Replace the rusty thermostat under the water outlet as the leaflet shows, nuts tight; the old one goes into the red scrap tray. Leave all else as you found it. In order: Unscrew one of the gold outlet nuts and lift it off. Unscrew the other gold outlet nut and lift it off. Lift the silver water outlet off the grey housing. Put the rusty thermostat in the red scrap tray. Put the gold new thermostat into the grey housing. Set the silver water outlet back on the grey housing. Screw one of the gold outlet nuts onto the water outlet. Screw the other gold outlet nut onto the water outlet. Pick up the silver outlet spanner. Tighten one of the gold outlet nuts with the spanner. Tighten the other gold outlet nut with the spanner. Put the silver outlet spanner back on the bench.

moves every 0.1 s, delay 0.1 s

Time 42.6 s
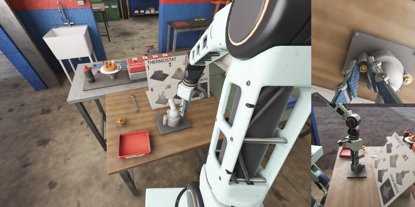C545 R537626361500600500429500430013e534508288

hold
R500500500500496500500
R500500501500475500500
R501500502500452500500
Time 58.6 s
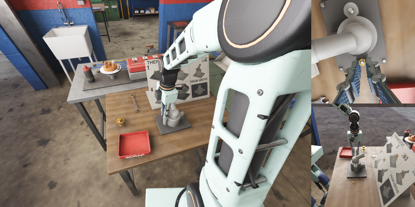C545 R513627354500600500564501423012e532507284

R502500498499446500500e508500500
R502500498500453500510
R502500499500472500509
hold
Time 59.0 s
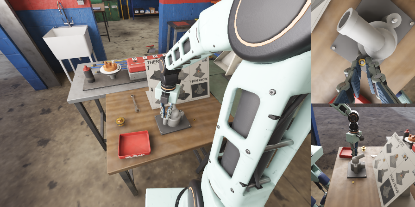C545 R513627353500600501597501476016e534507284

hold
R500500500500504500500
R498500501500525500500
R497500501500547500500
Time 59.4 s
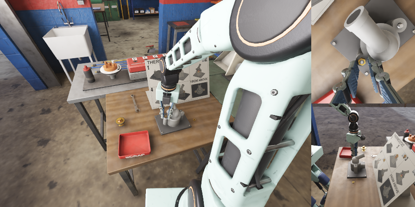C545 R513627354500600500593501463021e534507284

R497500502500556500500
R498500503500559500500
R499500503500559500500
R499500503500558500500
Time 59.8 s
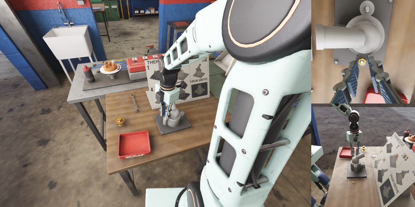C545 R512627355500600500532500405021e532507285

R499500503500559500500
R501500503500558500500
R502500503500554500500
R501500502500547500479
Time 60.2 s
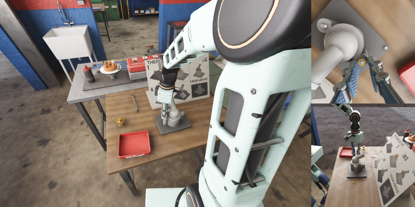C545 R512627356499600500449500414021e529507285

R501501501500528499500
R501500501500509499500
R500500500500501500500
R500500500500496500500
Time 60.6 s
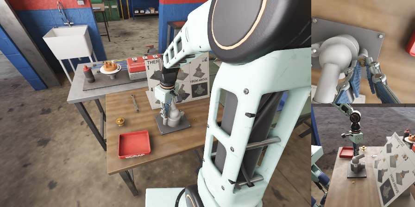C545 R513627356500600500429500430012e529507285

R499500499500475500500
R498500498500453500500
R498500497500443500500
R499500497500442501500
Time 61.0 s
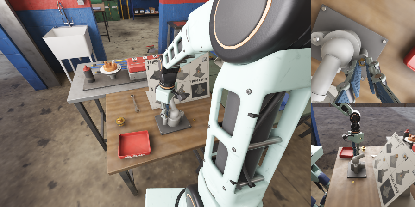C545 R512627356500600500469500405012e530507285

R500500496499441501500
R500500496499441500500
R501500496499441500500e508499500
R502500497499442500500
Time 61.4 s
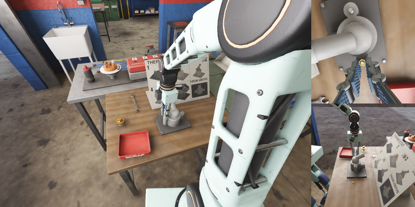C545 R512627354500600501555500416012e532507284

R502500497499446500500
R502500498499454500510
R501500498499472500509
hold
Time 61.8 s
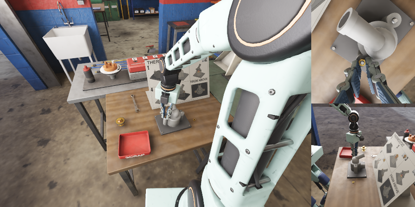C545 R513627354500600500597500475015e534507284

hold
R500500501500504500500
R499500501500525500500
R498500501500547500500
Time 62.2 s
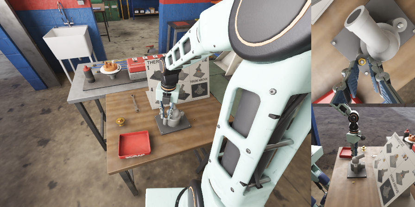C545 R513627354500600500596500472021e534507284

R497500502500557499500
R498500503500559499500
R499500503501558500500
R500500503501559500500
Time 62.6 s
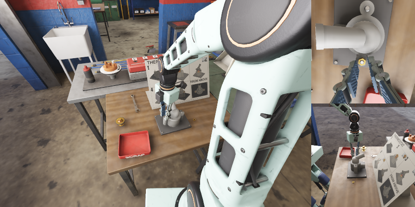C545 R512627354500600500542500409021e531507285

R500500503500559500500
R500500504500558500500
R501500503500553500500
R501500502500546500479
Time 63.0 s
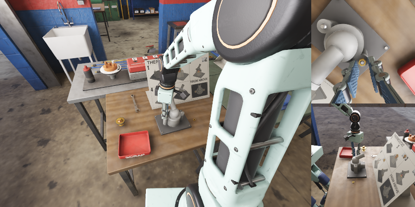C545 R512627356500600500448500414021e529507285

R501500501500528500500
hold
hold
hold
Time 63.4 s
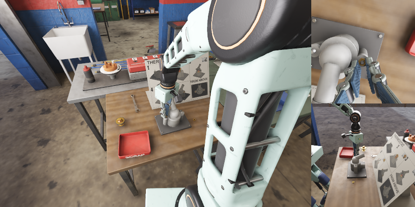C545 R513627356500600500429499430012e529507286

hold
hold
hold
R499500499500476500500
R498500497500451500500
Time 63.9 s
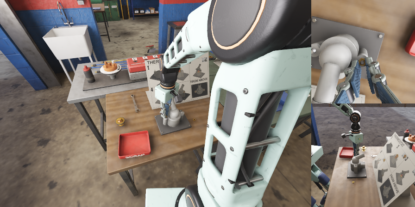C545 R512627356500600500440500420012e529507286

R499500497500442500500
R499500496500441500500
R500500496500442500500
R501500496499441500500e509500499
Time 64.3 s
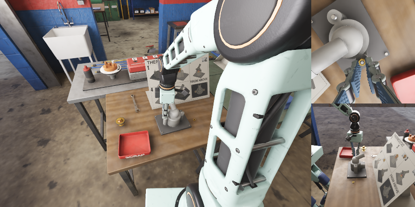C545 R512627355500600501535501406012e531507284

R502500497499441500500e509500500
R502500497499443500500
R502500498499446500500
R502500498499453500510
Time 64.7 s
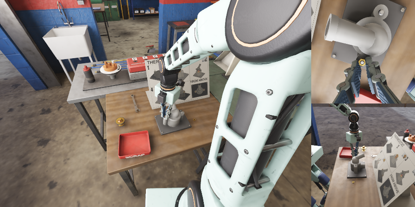C545 R513627354500600500593500463012e534507284

R501500499500472500509
R501500499500491500500
R500500500
R500500501500504500500
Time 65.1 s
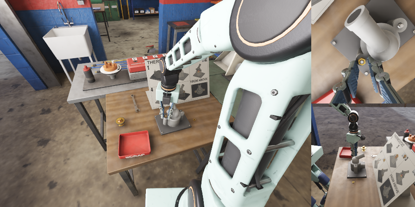C545 R513627353500600500598500479021e534507284

R499500501500525500500
R497500501500547500500
R497500502500557500500
R498500503500558500500
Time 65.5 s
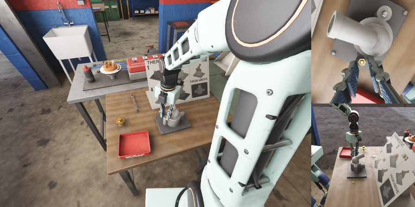C545 R513627354500600500570500428021e533507284

R499500503500559500500
R499500503500559500500
R500500503500559500500
R501500504500559500500
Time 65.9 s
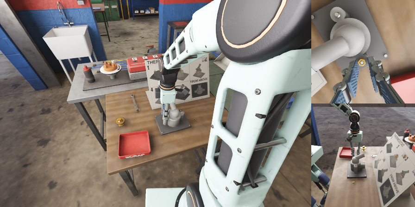C545 R512627355500600500477500403021e530507285

R501500503500555500500
R501500502500547499479
R501500501500528499500
hold
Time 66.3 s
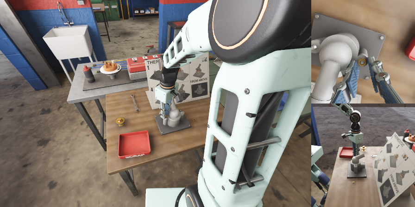C545 R513627356500600500430500429015e529507285

R500500500500501500500
hold
hold
R500500500500496500500
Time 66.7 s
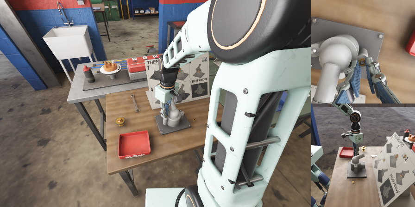C545 R513627356500600500429500430012e529507286

R499500499500475500500
R499500498500453500500
R499500497500444501500
R499500496500441501500
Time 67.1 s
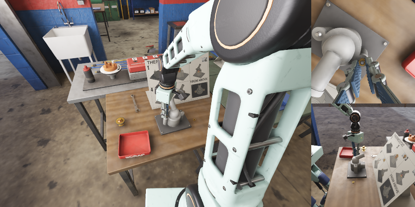C545 R512627356500600500479500402012e530507285

R500500496500441500500
R501500496499441500500
R501500497499440500500e508500501
R502500497499442500500
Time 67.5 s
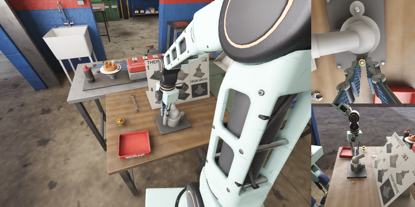C545 R513627354500600501572501430012e532507284

R502500497499447500500
R502500498499453500510
R501500498500472500509
hold
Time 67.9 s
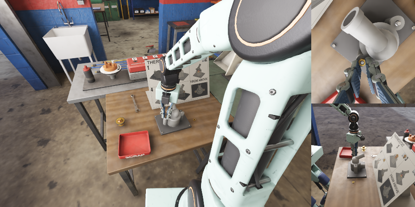C545 R513627353499600501598501479021e534507284

R500500500500499499500
R500500501499504499500
R499500501500525500500
R498500502500547500500
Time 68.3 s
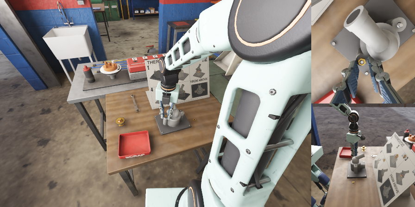C545 R513627353500600500593500464021e534507284

R497500502500557500500
R498500503500559500500
R499500503501559500500
R499500503500559500500
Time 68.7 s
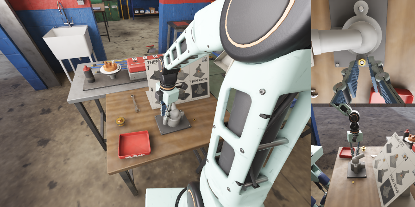C545 R512627355500600500532500405021e531507285

R500500503500560500500
R501500504500559500500
R501500503500554500500
R501500502500547499479
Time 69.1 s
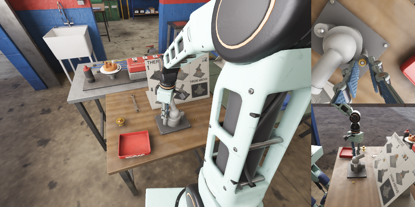C545 R512627356499600500448499414021e529507285

R501500501500528499500
hold
R500500500
hold
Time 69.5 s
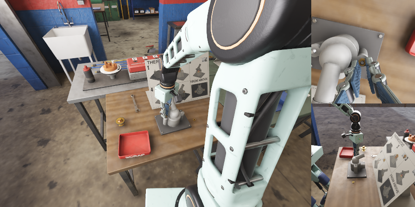C545 R513627356500600500429500430012e528507286

hold
R500500500500496500500
R499500499500476500500
R499500497500453500500
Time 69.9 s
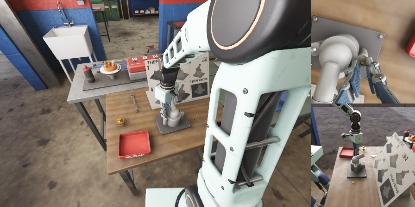C545 R512627356500600500441500420012e529507285

R499500497500443501500
R499500496500442501500
R500500496500442500500e509499500
R501500496499442500500e508500500
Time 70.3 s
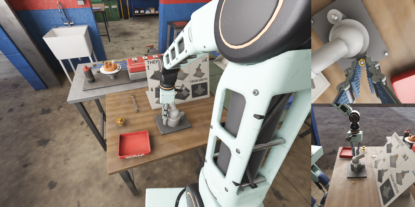C545 R512627355500600501534501406012e532507284

R502500497499441500500e506500500
R502500497499441500500
R502500498499446500500
R502500498499453500510
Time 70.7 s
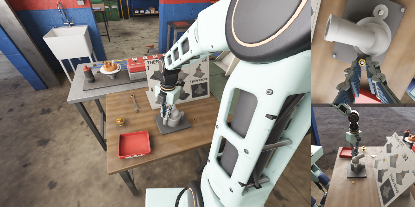C545 R513627354500600500589500455012e534507284

R501500499500472500509
R501500500500490500500
hold
R500500500500504500500
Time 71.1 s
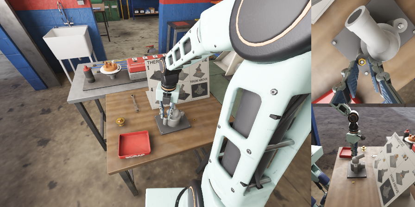C545 R513627353500600500598500479022e535507284

R499500501500525499500
R498500501500548499500
R497500502500557500500
R497500503500559500500
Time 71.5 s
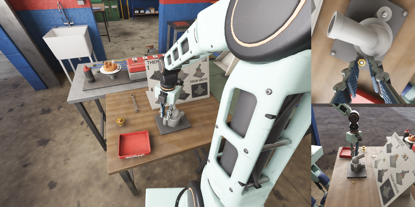C545 R513627354500600500561500421021e533507284

R498500503500559500500
R499500503501559500500
R500500503501558500500
R501500503500557500500
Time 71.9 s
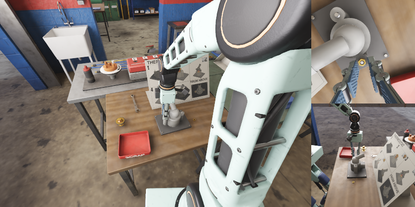C545 R512627356500600500476500403021e530507285

R501501503500554500500
R501500502500546500479
R501500501500528500500
hold
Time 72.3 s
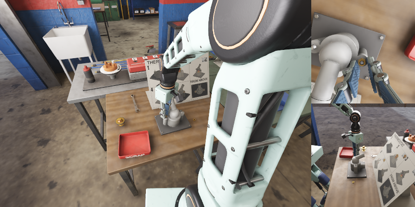C545 R513627356499600500429500430013e529507285

hold
hold
hold
R499500499500475500500
R498500498500451500500
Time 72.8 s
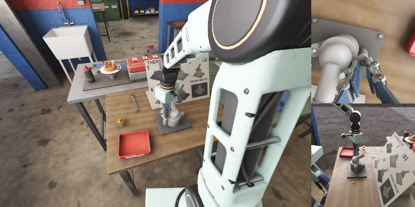C545 R512627356500600500440500420012e529507285

R498500497500442500500
R499500497500441500500
R500500496500441500500
R501500496500442500500
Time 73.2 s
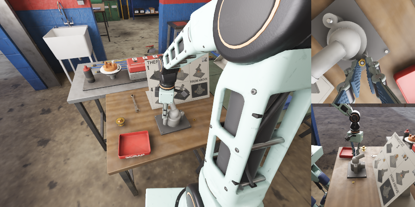C545 R512627355500600501524501403012e531507284

R501500497499441500500
R502500497499443500500e509500501
R502500497499447500500
R502500498499454500510
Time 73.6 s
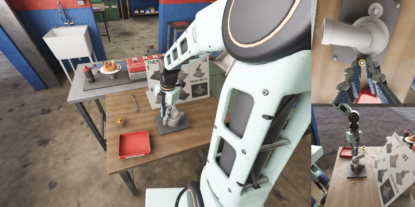C545 R513627354500600501585501447012e534507284

R501500498499472500509
hold
R501500500500499500500
R500500501500504500500
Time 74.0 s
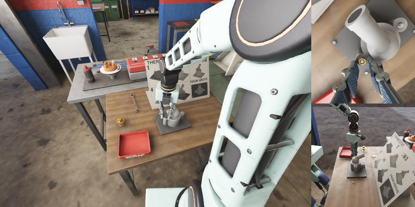C545 R513627353500600500598500479021e535507284

R499500501500525500500
R498500502500547500500
R497500502500557500500
R497500502500559499500
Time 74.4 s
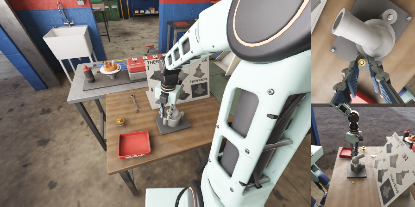C545 R513627354500600500569500428021e533507285

R498500503500559499500
R499500504501560500500
R500500503501559500500
R501500503500558500500
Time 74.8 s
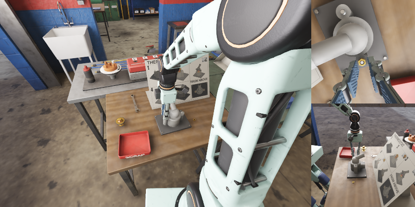C545 R512627355500600500499500400021e530507285

R501500503500554500500
R501501502500547500479
R501500501500528500500
R501500501500509500500
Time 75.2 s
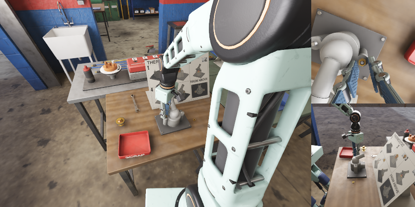C545 R513627356500600500431500428020e529507286

hold
hold
hold
R500500500500496500500
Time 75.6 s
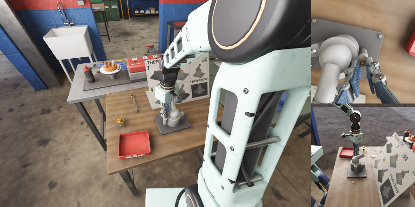C545 R513627356500600500429500430012e529508286

R499500499500475500500
R498500498500453500500
R499500497500443500500
R499500496500442500500
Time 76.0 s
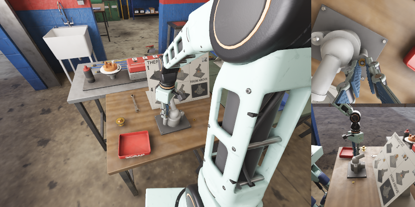C545 R512627355500600500481500402012e530507285

R500500496500442500500
R501500496499442500500
R501500497499442500500
R502500497499442500500
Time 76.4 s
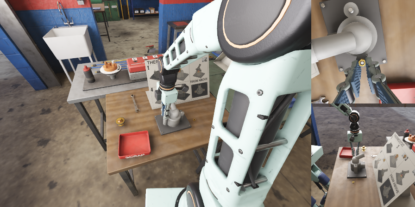C545 R512627354500600501554500416012e532507284

R502500497499446500500e508500501
R502500498499453500510
R501500498499472500509
hold
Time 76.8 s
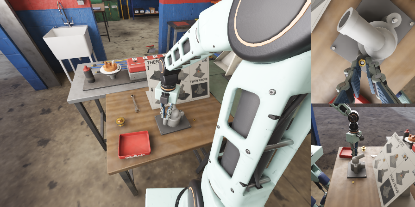C545 R513627353500600500597500476019e534507284

R501500501500499500500
R501500501500504500500
R499500501500525500500
R497500501500547500500
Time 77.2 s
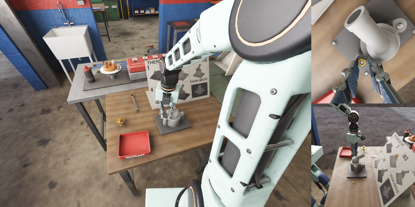C545 R513627354500600500593500464021e534507284

R497500502500557500500
R498500503500559500500
R498500503500558500500
R499500503501559500500
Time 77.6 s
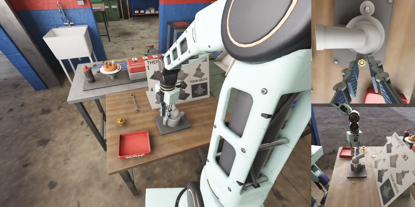C545 R512627354500600500543500410021e532507285

R500500503501560500500
R501500503500558500500
R501500503500554500500
R501500502500547500479
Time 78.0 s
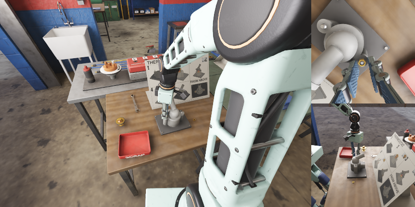C545 R512627356500600500457500410021e529507285

R501500501500528500500
R501500501500509500500
R500500500
hold
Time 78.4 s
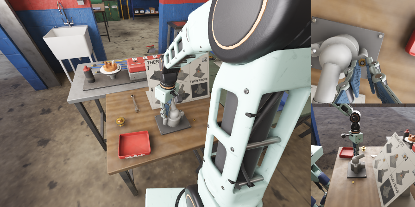C545 R513627356500600500429500430012e529507285

hold
R500500500500496500500
R499500499500475500500
R498500498500453500500
